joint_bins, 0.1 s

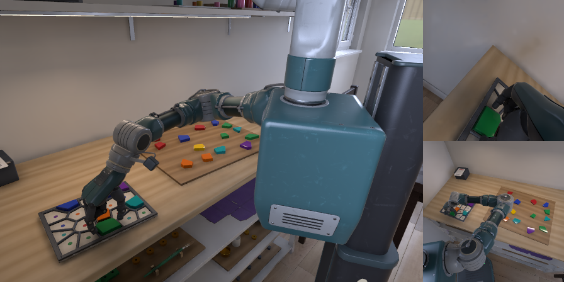R joints 74 39 -84 114 67 -55 15, 467 38 28, 0 -1 -100, 46 89 -1, 35, tips 15 13 124, 14 80 125, 6 45 68, -10 42 59, -22 40 54. Torso joints 601. Base. Camera 87 480 503, 23 -88 -42, -96 -27 2

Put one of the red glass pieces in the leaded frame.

131 133 131 131 130 124 133 78 128 130 128 128 126 128 128 127 129 128 128 129 128 128 129 128 128 128 128
